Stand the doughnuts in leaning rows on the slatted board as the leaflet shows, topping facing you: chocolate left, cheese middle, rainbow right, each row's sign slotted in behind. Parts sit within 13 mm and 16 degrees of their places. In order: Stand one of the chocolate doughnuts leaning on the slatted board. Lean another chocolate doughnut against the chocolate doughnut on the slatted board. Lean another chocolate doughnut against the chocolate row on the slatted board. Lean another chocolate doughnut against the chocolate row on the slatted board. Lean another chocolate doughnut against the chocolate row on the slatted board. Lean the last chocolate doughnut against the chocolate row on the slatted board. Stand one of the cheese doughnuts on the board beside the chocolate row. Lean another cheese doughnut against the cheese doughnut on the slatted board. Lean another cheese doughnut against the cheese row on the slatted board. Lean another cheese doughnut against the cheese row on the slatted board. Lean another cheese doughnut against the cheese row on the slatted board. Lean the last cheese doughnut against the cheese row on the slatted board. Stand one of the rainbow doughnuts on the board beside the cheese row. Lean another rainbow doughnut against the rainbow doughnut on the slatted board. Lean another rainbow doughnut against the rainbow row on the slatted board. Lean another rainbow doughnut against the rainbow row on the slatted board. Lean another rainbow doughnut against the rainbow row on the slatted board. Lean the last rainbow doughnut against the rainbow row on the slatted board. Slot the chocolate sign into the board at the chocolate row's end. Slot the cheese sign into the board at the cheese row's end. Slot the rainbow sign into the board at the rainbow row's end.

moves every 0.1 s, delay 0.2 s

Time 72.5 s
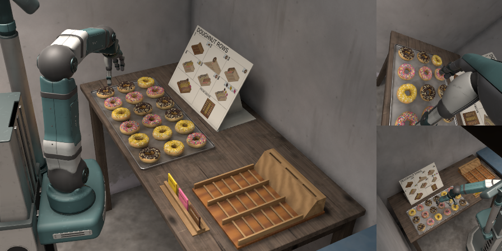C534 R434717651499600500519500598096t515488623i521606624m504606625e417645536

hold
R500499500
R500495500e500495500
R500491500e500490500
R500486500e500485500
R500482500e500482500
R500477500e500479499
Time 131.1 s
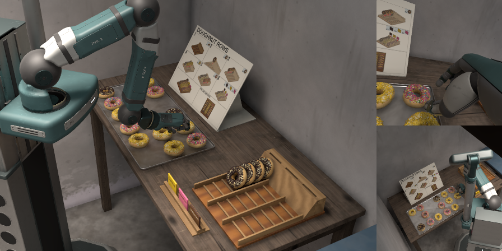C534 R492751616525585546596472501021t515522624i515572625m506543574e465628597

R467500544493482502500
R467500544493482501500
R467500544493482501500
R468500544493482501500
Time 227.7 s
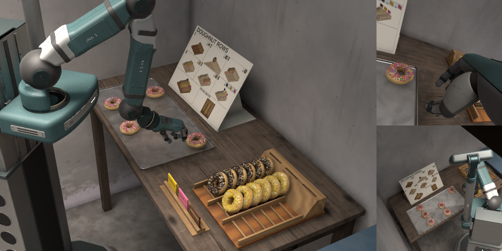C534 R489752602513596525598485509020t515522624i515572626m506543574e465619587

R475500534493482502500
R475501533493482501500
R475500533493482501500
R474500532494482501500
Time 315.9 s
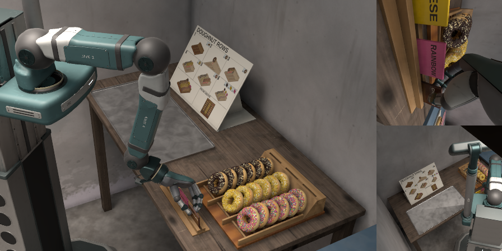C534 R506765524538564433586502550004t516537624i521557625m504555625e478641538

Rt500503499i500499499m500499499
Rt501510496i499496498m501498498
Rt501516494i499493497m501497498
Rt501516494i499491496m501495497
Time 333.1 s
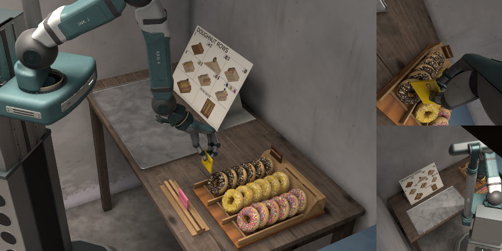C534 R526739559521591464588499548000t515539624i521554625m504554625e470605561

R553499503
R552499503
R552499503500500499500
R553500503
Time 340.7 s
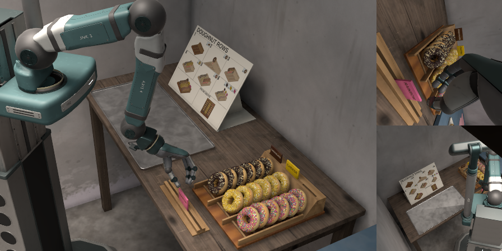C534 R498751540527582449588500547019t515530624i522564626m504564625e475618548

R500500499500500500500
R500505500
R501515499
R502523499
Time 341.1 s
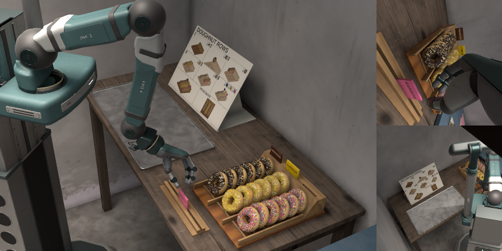C534 R498751540527582449588501547019t515530624i522564626m504564625e476619548

R502525499499499499500
R501523500
R501519500
R500513500
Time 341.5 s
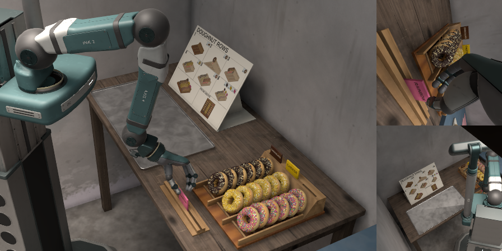C534 R499761540527581448588501548019t515530624i522564626m504564625e479629547

R500506500
hold
hold
Rt500505500i499494500m500495500
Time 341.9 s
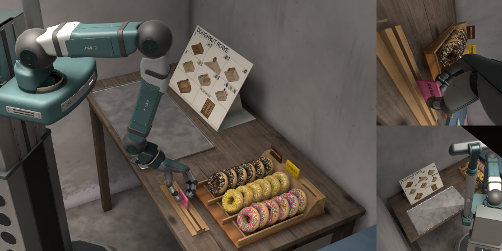C534 R499764540527581448588501548019t515530624i522564626m504564625e479633547

hold
Rt500505500i500494500m500494500
Rt500504500i500494500m500494500
Rt500504500i500494500m500494500
Rt500504500i500493499m500494499
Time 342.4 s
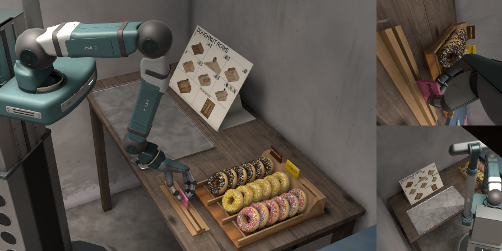C534 R499764540527581448588501548007t515535624i521557626m504557626e479633547

Rm500495499
Rt501506498i500496498m501499499
R500500500t501512495i499493497m501498498
Rt502517494i499490496m501497498
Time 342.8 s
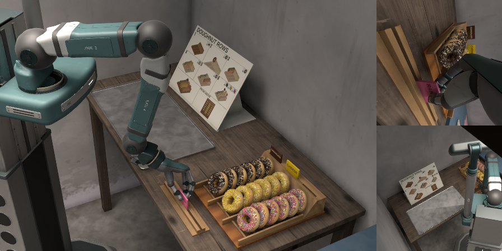C534 R499764540527581448588501548002t515536625i521553626m503553626e479633547

R500499500t501515495m500495498
R500493500i499489496
R500486500501500501500
R499481501
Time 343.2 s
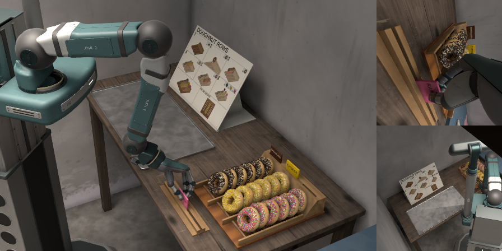C534 R499763540528581448588500548000t515538624i521553626m504554625e479632547

R500476500
R500471500500500500500
R500467499
R500468499
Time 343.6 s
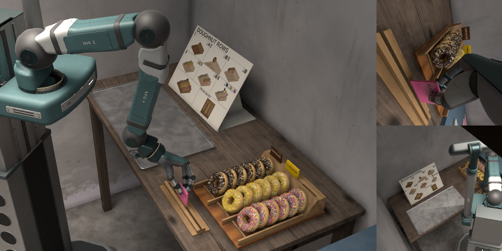C534 R499754540527582449588501547000t515538624i521553626m504553625e476621548

R500474499
R500485499
hold
hold
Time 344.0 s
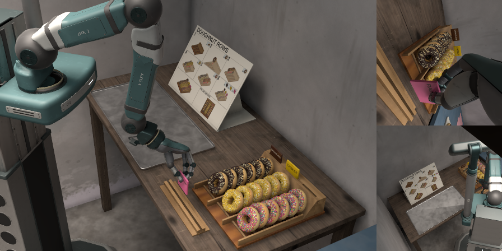C534 R499743540527582449588501547000t515538624i521553626m504553625e472610549

hold
R500500500
B501500501
B510500500
Rt502515495 B524500500
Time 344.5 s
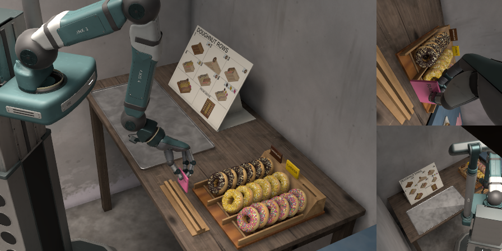C534 R499743540527582449588501547000t515538624i521553626m504553625e472610549

B536500499
B537500499
B527500499
hold
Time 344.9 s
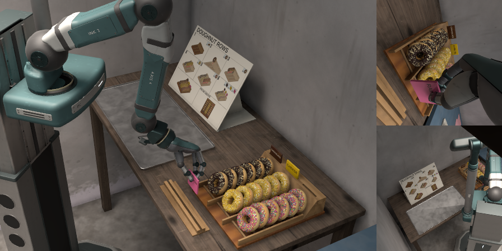C534 R513743536527582449588501548000t515538624i521553626m504553625e484610545

hold
hold
hold
hold
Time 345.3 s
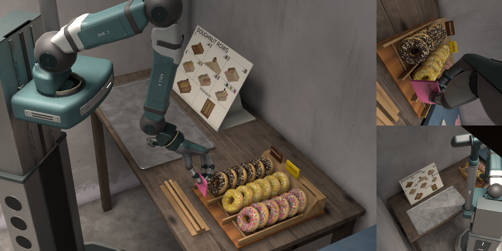C534 R513743536527582449588501547000t515538624i521553626m504553625e486610544

hold
hold
R508495500
R518491501
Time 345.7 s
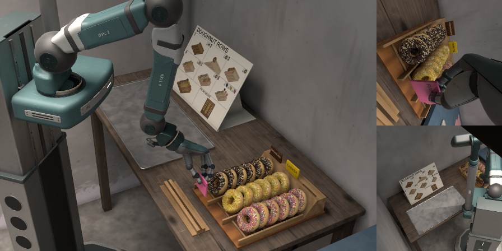C534 R514743536527582449588501547000t515538624i521553626m504553625e486610544

R530490502501499500500
R540493503
R548496503502499500500
R551498504
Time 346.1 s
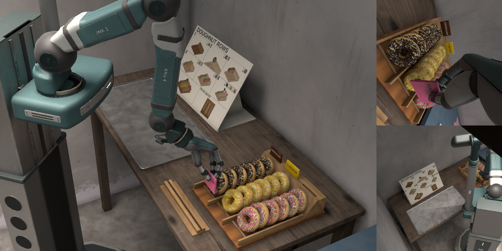C534 R527740536527582450587500549000t515538624i521553626m504553625e485606546

R552498504502499499500
R552499505502499499500
R552499505502500500500
R552499504502500500500
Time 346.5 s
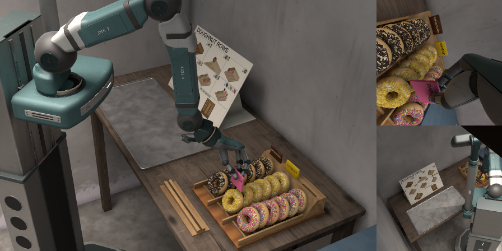C534 R549739538528583452587499549000t515538624i521553626m504553625e486608548

R552499504502500500500
R552499505
R552499505502500499500
R552499505
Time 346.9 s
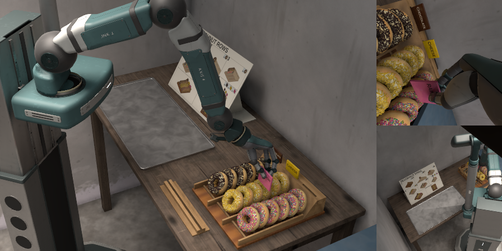C534 R571739539527585455587498549000t515538624i521553626m504553625e489615549

R551500505502500499500
R550501505
R545503504501500499500
R537507503501500499500
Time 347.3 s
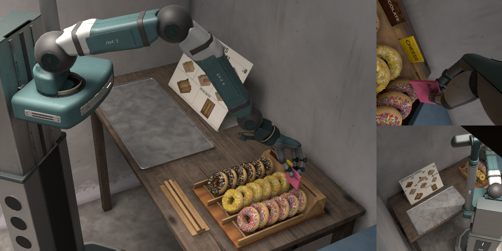C534 R589739540527586456587497549000t515538624i521553626m504554625e493627551

R522512502
R508515502
R501511501
R500505501
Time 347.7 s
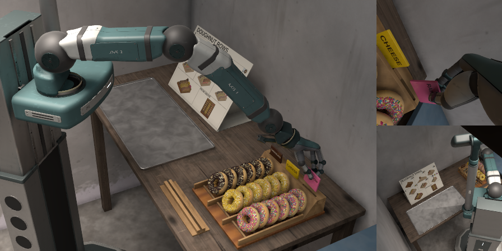C534 R600744541528586457587496549000t515538624i521553626m504554625e496639551

hold
Rt503515494
hold
hold
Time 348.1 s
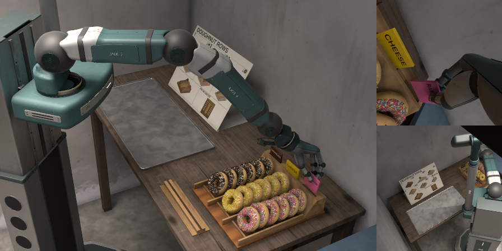C534 R600745541528586457587496549000t515538624i521553626m504554625e496641551

R499499499
hold
hold
hold
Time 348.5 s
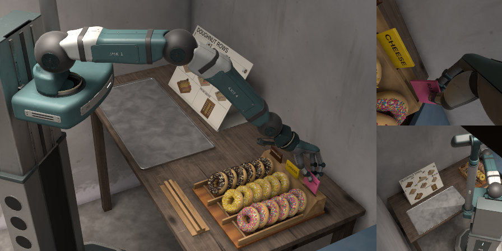C534 R600745541528586457587496549000t516538624i521553626m504553625e496640551

R500502500499499499500
R500504501498498498500
R500505501
R500503500
R500502500
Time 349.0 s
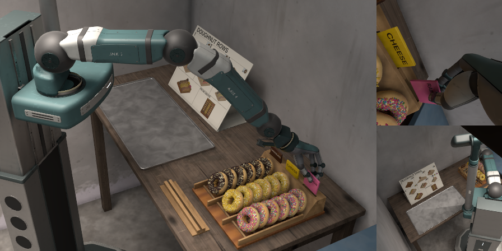C534 R600746541530585456586495550000t516538624i521553626m504553625e496641551

R499502500
R499503500
R500503500
R500503500
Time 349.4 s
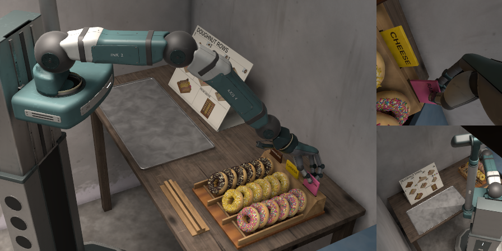C534 R600747541530584456586495550000t516538624i521553626m504553625e496642551

R500504500
hold
hold
R499498500
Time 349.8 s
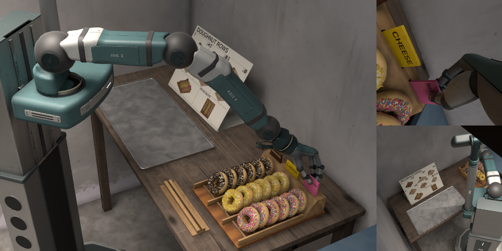C534 R600748541531584456586495550000t515538624i521553626m504553625e496643551

R499495500
R500495500
R500497500
hold
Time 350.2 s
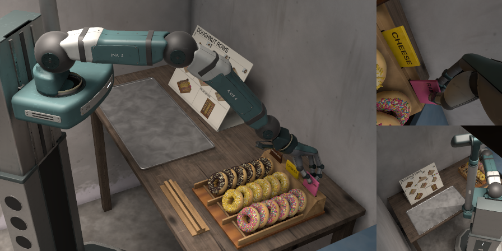C534 R600746541530584456586495550000t516538624i521553626m504554625e496641551

hold
R500500501499499498500
R500501502498499496500
R499502501499499497500
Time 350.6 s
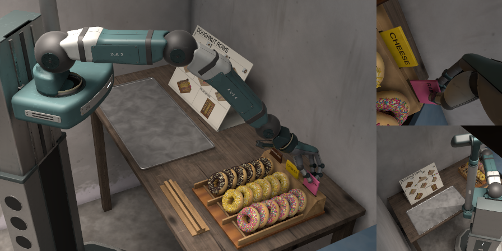C534 R600746541531584456586495551000t516538624i521553626m504554625e496641551

hold
R500502500
hold
R500503500
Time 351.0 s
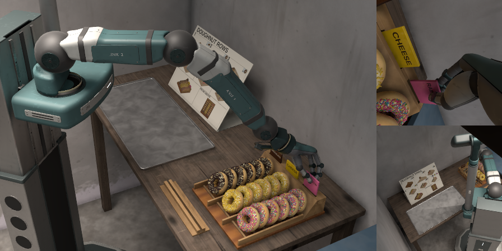C534 R600747542534583455585493551000t516538624i521553626m504554625e496642551

R500503500
R500503500
R500503500
hold
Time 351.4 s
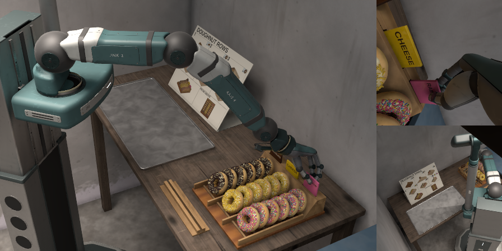C534 R600748542534583455585493551000t516538624i521553626m504554625e496643552

hold
hold
R500501500
R499502500499499500500
R499504500
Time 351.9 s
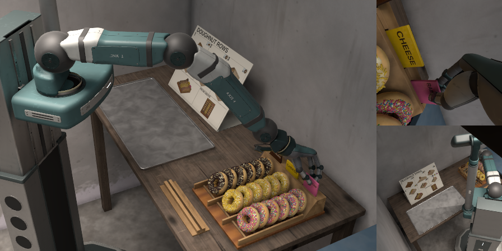C534 R600749542534583455585493552000t516538624i521553626m504554625e496643552

R500505500
R500507500
R500507500
R500505500
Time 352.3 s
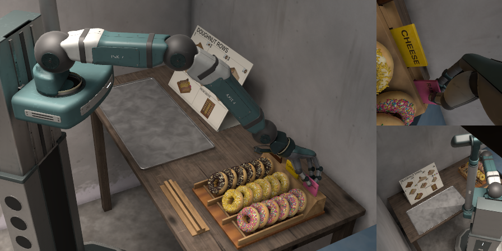C534 R600751542534582455585493552000t516538624i521553626m504554625e496645552

R500502500
hold
Rt501514495
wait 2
Rt501507498i499495498m500498499
Rt501500500i500499500m500499500
Rt500498500i500502500m500502500
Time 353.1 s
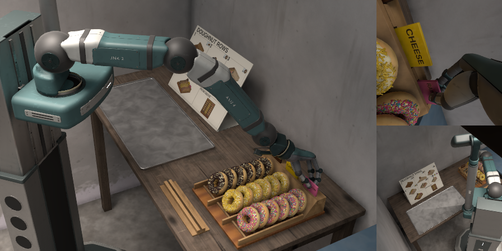C534 R600752542534582455585493552000t515538624i521553626m504554625e496647552

Rt500496500i500504500m500504500
Rt500490500i500513499m500510500
Rt500485500i500518500m500513500
Rt500490500i500513500m500512500
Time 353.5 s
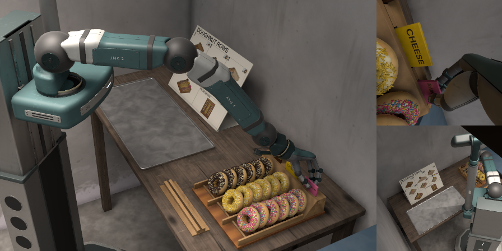C534 R600752542534582455585493552015t515531624i521561625m504560626e496647552

Ri500505500
hold
hold
R500494500
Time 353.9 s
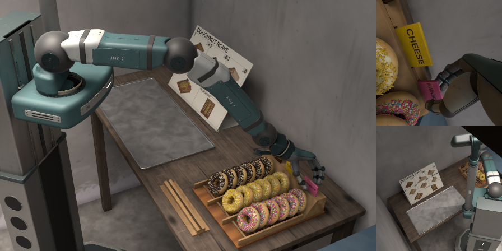C534 R600752542534582455585493552032t515523624i521570626m504570626e496647552

R500484500
R497472498
R492463495500501500500
R483458491500502500500
R473459486500503501500
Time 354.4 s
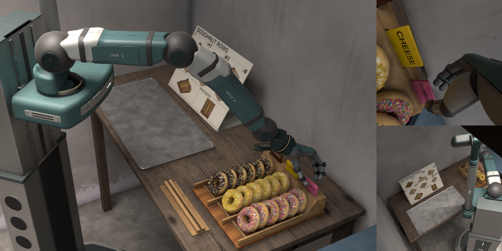C534 R598742541534582454585493552032t515523624i521570626m504570626e495636551

R467463482500503501500
R467466481500504501500
R471471483
R478478486500503500500
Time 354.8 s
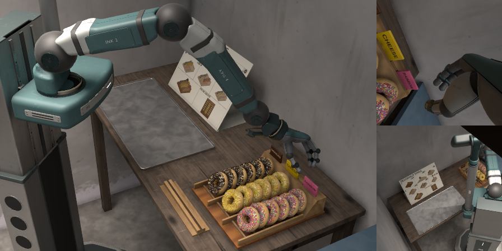C534 R588728536533582453587493549032t515523624i521570626m504570626e489615549

R486487490
R493494495
hold
hold
